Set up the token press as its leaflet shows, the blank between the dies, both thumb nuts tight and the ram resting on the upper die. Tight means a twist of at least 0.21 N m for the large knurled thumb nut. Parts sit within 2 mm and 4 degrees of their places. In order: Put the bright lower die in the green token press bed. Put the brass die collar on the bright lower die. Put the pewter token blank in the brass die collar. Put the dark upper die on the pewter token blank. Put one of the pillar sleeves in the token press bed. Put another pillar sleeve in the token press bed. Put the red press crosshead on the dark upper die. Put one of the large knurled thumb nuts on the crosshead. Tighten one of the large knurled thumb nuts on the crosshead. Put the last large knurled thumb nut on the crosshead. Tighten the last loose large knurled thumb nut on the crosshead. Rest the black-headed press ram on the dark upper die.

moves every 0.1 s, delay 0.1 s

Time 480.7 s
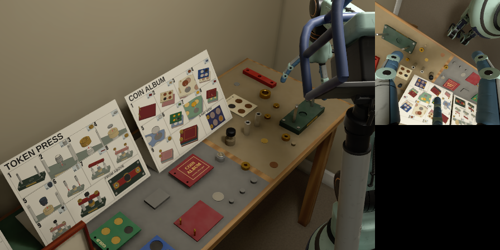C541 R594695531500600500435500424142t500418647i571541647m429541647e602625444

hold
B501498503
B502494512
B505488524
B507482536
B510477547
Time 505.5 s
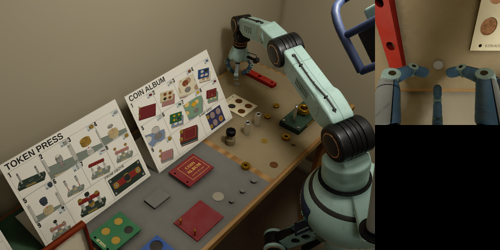C541 R553772652500600500404500471038t500473633i523513633m477513633e581691571

R500523500
R501519500
R501514500
R500506500
hold
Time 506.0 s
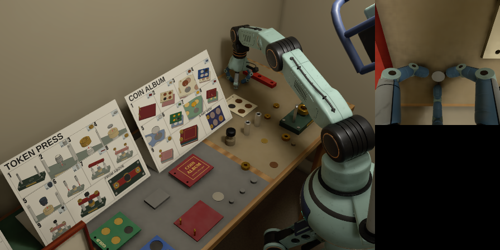C541 R554783652500600500404500471037t500473633i523513632m477513632e580695573

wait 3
Rt500505500i496498500m504498500
hold
hold
R500502500t500503500i496498500m504498500
Rt500503500i496498500m504498500
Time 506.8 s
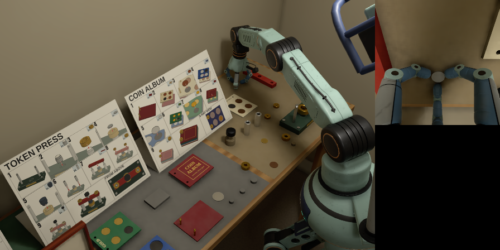C541 R553783652500600500404500471030t500477632i520511632m480512632e580695573

Rm504498500
Rt500503500i496498500m504498500
Rt500503501i496498501m504498501
Rt500503501i499499501m501499501
Rt500500499i499499499m501499499
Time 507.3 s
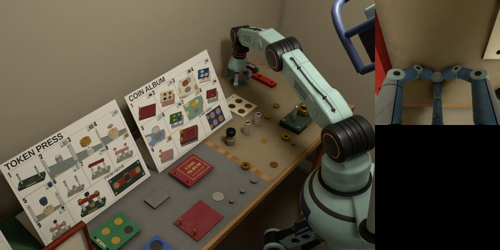C541 R553783652500600500404500471021t500481632i516509632m484509632e580695573

Rt500502498i496498497m504498497
hold
hold
hold
R500495500
R501486499
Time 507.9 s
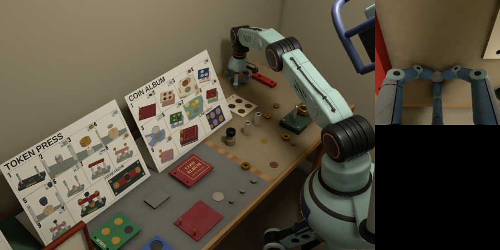C541 R553783652500600500404500471021t500481632i516509632m485509632e580695573

R506477495i495498497m505497497
R512472489t500503498i495497497
R519473480
R527476472
R533481467
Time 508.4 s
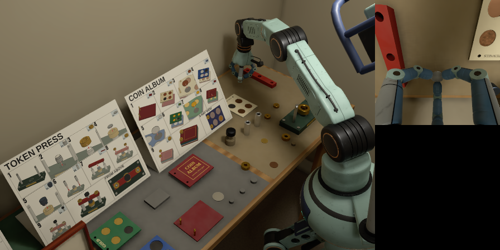C541 R558772647500600500404500471020t500481632i516509632m485509632e582680568

R536485464
R536488463
R536489463
R536489464
R536489464
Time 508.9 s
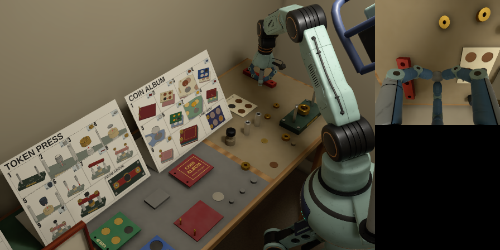C541 R577763628499600501404500471020t500481632i516509632m485509632e590655553

R536489464
R536490464
R536490464
R536491464
R535494465
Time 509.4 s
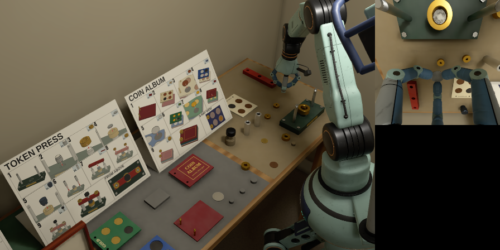C541 R597757607499600501404500471020t500481632i516509632m485509632e598641538

R533499467
R526507474
R519513482
R511515490
R505513496
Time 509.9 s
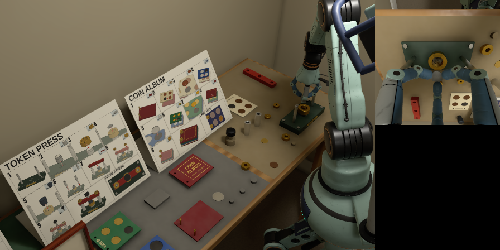C541 R613759592499600500404500471020t500481632i516509632m485509632e603635530

R501507499
hold
R500500500
hold
hold
hold
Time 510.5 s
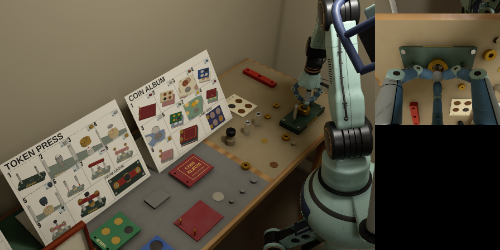C541 R614762591500600500404500471020t500481632i516509632m485509632e603636532

hold
R499506500
R499511500
R499513500
R499512500
R500509500
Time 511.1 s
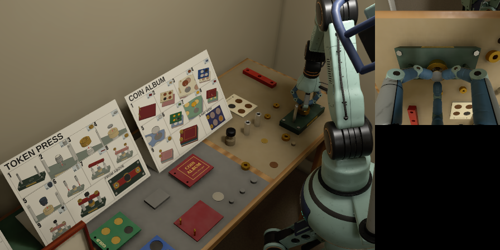C541 R614767590500600500404500471020t500481632i516509632m485509632e603637534

R500507500
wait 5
Rt500502499i497499499m502499499
Rt500501500i499500500m501500500
Rt500498500i502501500m498501500
Rt500495500i504502500m496502500
hold
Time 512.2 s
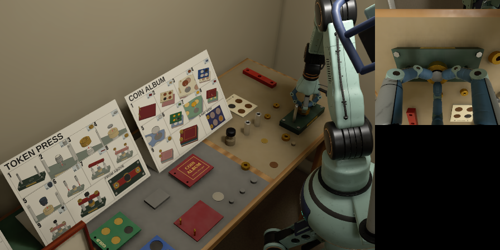C541 R614769590500600500404500471021t500481632i516509632m485509632e603638536

hold
Ri503502501m497502501
Rt500498501
Rt500498501i503502501
Rm498502501
Rt500498501
hold
Ri502501502m498501502
R500496500
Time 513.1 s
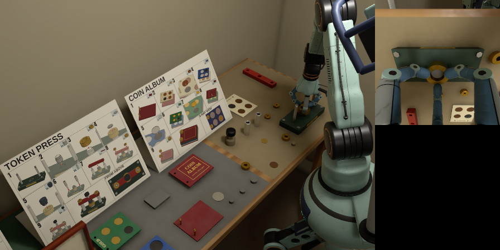C541 R614769591500600500404500471031t500476631i520511631m481511631e603638536

R500485500t500499502i501501502
R500477500t500501500m499500500
R500474500i499500499m500500499
R500478500i499500499
R500484500t500501500
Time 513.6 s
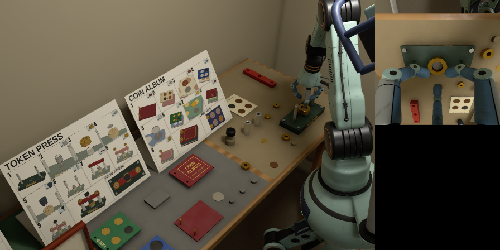C541 R614759591500600500404500471033t500475632i521512633m479512633e603635530

R500490500
hold
hold
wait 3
Rt500498503i502501503m498501503
Rt500485511i513507511m487507511
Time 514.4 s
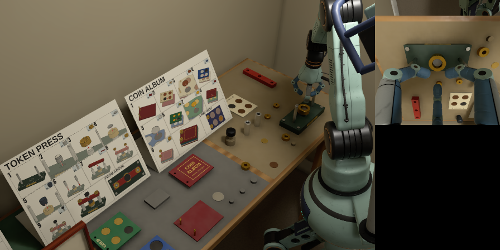C541 R614756591500600500404500471032t500476632i521512632m479512632e603634527

Rt500467515i531518516m469518516
Rt500455512i541524512m459524512
Rt500459504i538522504m463522504
Rt500473499i524514498m476514498
Rt500486498
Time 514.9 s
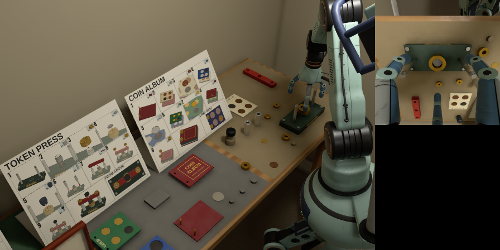C541 R614756591500600500404500471131t500427649i564537648m436537648e603634527

hold
Rt500497500
Rt500499500
R498494500500499500500t500513500i490494500m510494500
R495482500500497500500t500513500
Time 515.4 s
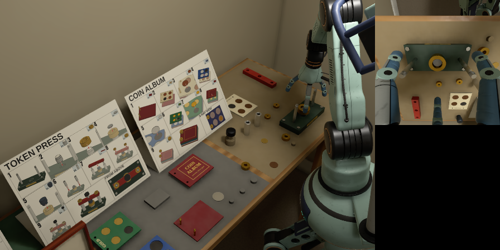C541 R614755590500600500404500471142t500418647i570541647m430541647e603634527

R484478500500496500500i490494500m510494500
R468484499499494501500t500506499i491495499m509495499
R456494503499493501500t500506500i491494500m510494500
R450502509499493501500i490494500m510494500
R450508514499493501500t500506500i490494500m511494500
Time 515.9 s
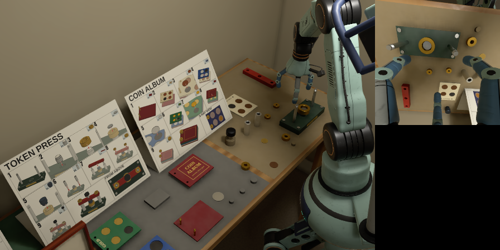C541 R598748591500600499408499461110t500434647i554531647m447531647e599632522

R450509520499492502500t500507500i490494500m510494500
R451509524499492502500t500508500i490494500m510494500
R451509526499493502500t500509500i490494500m510494500
R453509527500493502500t500509500i490494500m510494500
R453509529500493502500t500509500i489494500m510494500
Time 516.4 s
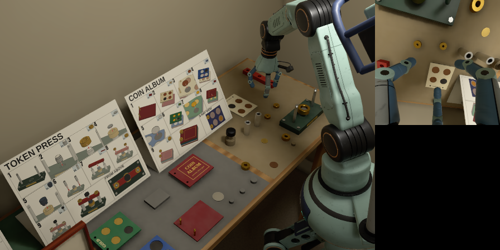C541 R571753603498600497414497448081t500445647i539523647m461522647e590640533

R454508529500493502500t500508500i491495500m509495500
R454509529500492502500t500511500i495498500m504497500
R454509529500492502500t500512500i496498500m503498500
R454509530500492502500t500512500i498499500
R455509529500493502500t500508498i488493497m512493497
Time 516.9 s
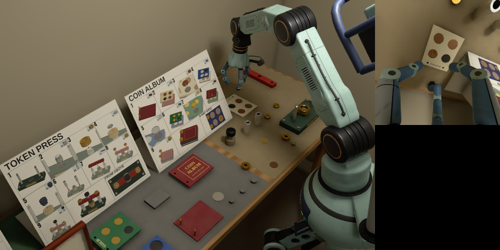C541 R545757619497600495423495437056t500461647i529517647m470517647e579655547

R456511528500493502500t500504499i500499500m501500500
R461512525500494502500
R469514521500495502500i505503501
R478514515500496502500
R487513509
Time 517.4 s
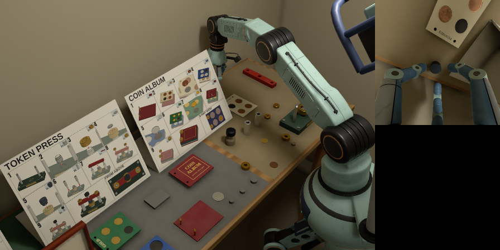C541 R524763632496600494431493428049t500467646i528516647m472516647e569680560

R494509504
hold
hold
hold
hold
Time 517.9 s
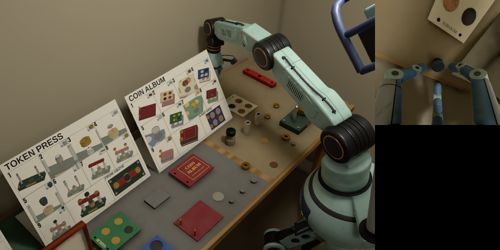C541 R522766633495600494432492427050t500467646i529517647m472516647e568687563

hold
R500508500
R500515499
R499519498500499500500
R499518499
R500514500
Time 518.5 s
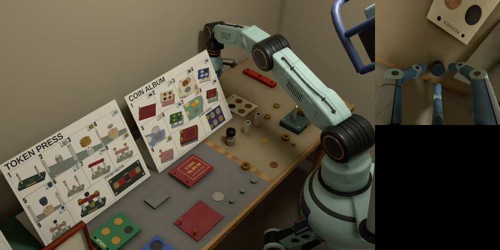C541 R522772633495600494432492427050t500467646i529517647m472516647e567688563

R500510500
R500505500
hold
hold
hold
hold
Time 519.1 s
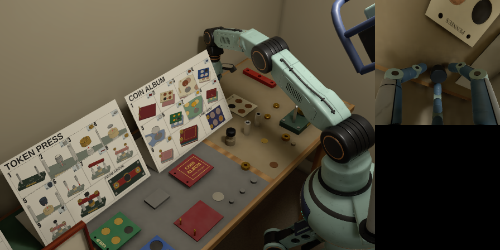C541 R522776633495600494432492427050t500467646i529517647m472516647e567690563

Rt500511500i490494500m510494500
hold
Rt500511500i490494500m511494500
Rt500502500i496498499m504498499
Rt500504498i492496496m507496496
Rt500507496i488493493m512493493
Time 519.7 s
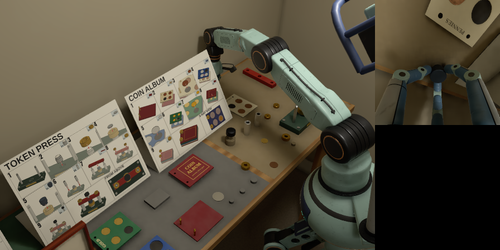C541 R522776633495600494432492427031t500477647i521512647m480512647e567690563

hold
Ri489494495m511495495
hold
hold
R501490499t500508497i489495495
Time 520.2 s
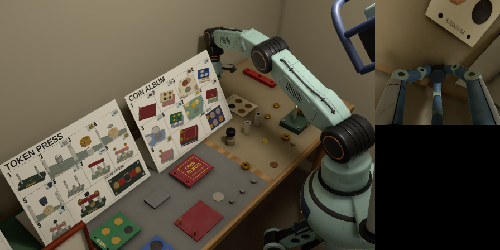C541 R522777633495600494432492427029t500477645i520511646m481510646e567690563

R505480497500501500500
R517477492500503500500
R529478487500505500500t500509496i487494494m512494494
R539482483500507500500t500510496i486493493m514493493
R546485479500508499500t500511495i484492492m515492492
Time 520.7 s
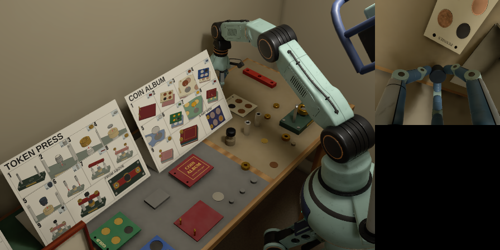C541 R531767629494600495428492431029t500478645i520511646m481511646e570677559

R550489477500508499500
R550491477500508499500
R550491477499508499500
R550491477499508499500
R550491477499508500500
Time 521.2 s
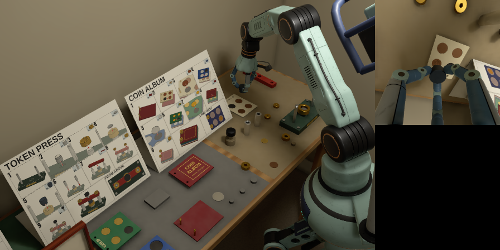C541 R558761616494600496418492443028t500478645i520511646m481510645e582655548

R550491477500508500500
R549491478500508499500
R550491477499508499500
R550491478499508499500
R550492478499508499500
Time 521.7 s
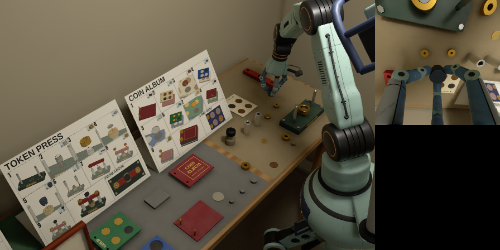C541 R585757604493600497410492456028t500478645i520511646m481510645e594641538

R549493478499508499500
R546495479499507499500
R540498482499506499500
R531502487500505500500
R521506492500503500500
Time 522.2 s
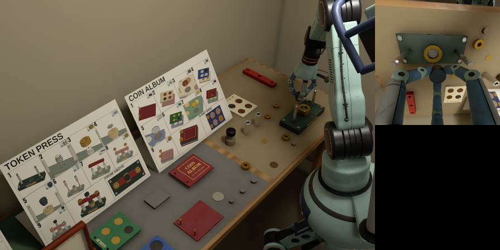C541 R610754592492600497405492469028t500478645i520511646m481510645e603635529

R512507495
R504505499
R501502500500501499500
hold
hold
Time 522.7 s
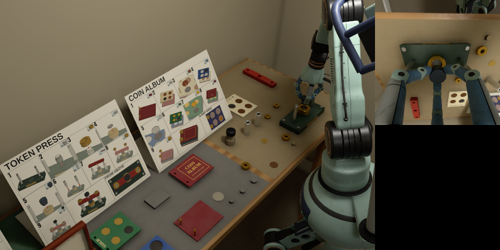C541 R614757591492600498405492471028t500478645i520511646m481510645e605635530

hold
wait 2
R500507500
R501513499
R501513499
R500510500
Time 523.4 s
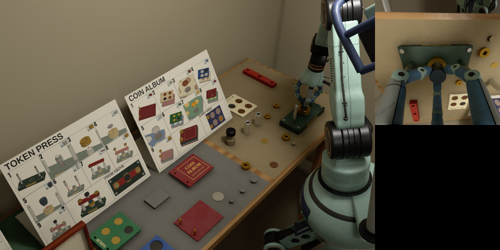C541 R615761590493600498405492471028t500478645i520511646m481510645e605636532

R499509500
R500507500
R500504500
hold
hold
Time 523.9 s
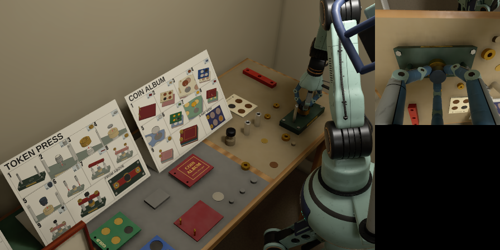C541 R614765590493600498405492471028t500478645i520511646m481510645e605637535

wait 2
Rt500506498i492496497m508496497
R500499500t500499500i499500500m501500500
Rt500498500i502501500m498501500
Rt500496500i503502500m497502500
Ri503502500
Ri502501500m498501500
R500498500i501501500m498501500
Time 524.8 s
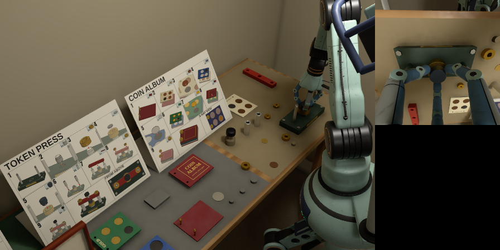C541 R614764590493600498405492471035t500474645i523512646m478512646e605637535

R500489500t500499501i501501500m498501500
R499479500t500498501m498501500
R495470498
R488467497500500499500i501501500
R474473494500500498500t500499500
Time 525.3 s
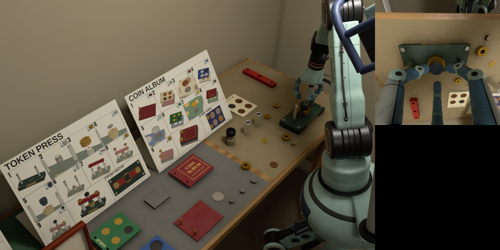C541 R614756590493600498405492471040t500472646i524514646m475514646e605634528

R461483491500500498500
R455494489500500498500
R454503489
R453508489500500499500
R454510490
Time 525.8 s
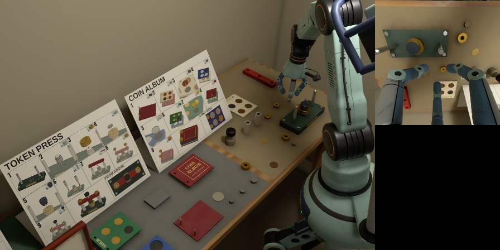C541 R594748585497600499404497471042t500471646i525514646m475514646e598631518

R457511490501500499500
R461512491
R468513493500500500500
R476513495500500500500
R485512497
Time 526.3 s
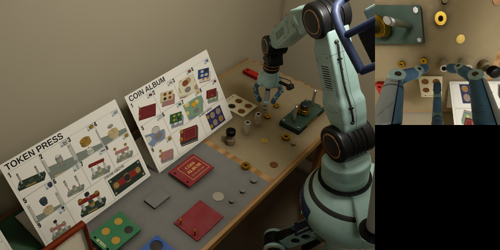C541 R572755580500600500404500471042t500471646i525514646m475514646e590633518

R493510498
R498505499
hold
R500500500
hold
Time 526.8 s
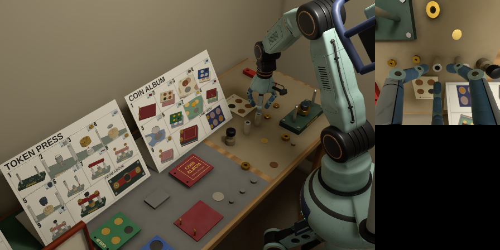C541 R567759579500600500404500471042t500471646i525514646m475514646e588635520

hold
R500510501
R499520502
R499525501
R500524500
R500519500
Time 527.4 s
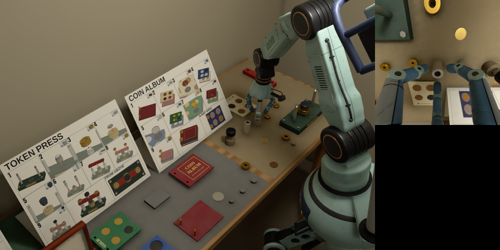C541 R567767580500600500404500471042t500471646i525514646m475514646e585638525

R500514500
R500507500
hold
hold
hold
hold
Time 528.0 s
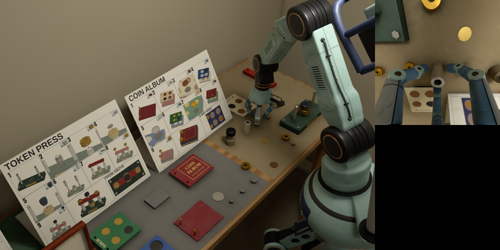C541 R567772580500600500404500471042t500471646i525514646m475514646e583640529

Rt500511500i490495500m509495500
hold
Rt500511500i490494500m510495500
Rt500502499i497498499m503499499
Rt500506497i492495496m508496496
Rt500512494i485491491m515492492
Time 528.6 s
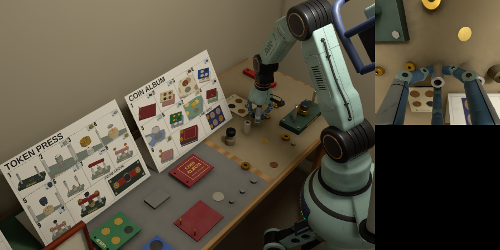C541 R567772580500600500404500471022t500481646i517510647m483509646e583640529

Rt500515493i481489489m518490490
Rt500512495i485491492m514492493
Rt500509496i488493494m510493495
hold
hold
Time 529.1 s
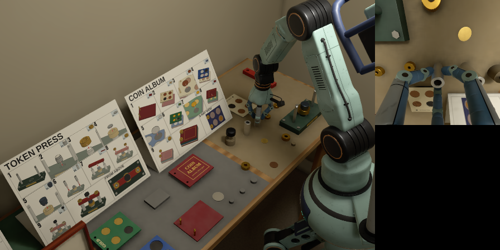C541 R567772580500600500404500471019t500483646i516509646m485509645e583640529

R500491500
R502482501
R510477504
R520475508
R531475512
